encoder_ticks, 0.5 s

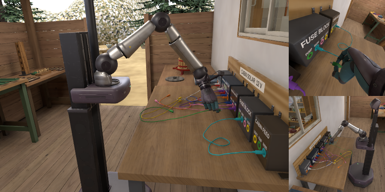R joints -16 56 0 85 121 -50 -23, 636 20 871, 34 -1 -94, -1 -100 0, 2, tips 18 34 106, 18 56 109, 6 45 63, -10 43 56, -22 42 51. Torso joints 726. Base. Camera 429 -1015 1309, -16 93 -32, 99 15 -5
1871,2689,2043,3016,3429,1483,1783,2,18,34,106,18,56,109,6,45,63,-10,43,56,-22,42,51,726,0,0,2048

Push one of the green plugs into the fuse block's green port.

1877,2714,2042,2977,3441,1481,1767,0,18,40,103,20,46,104,6,46,62,-11,44,55,-21,42,52,726,0,0,2048
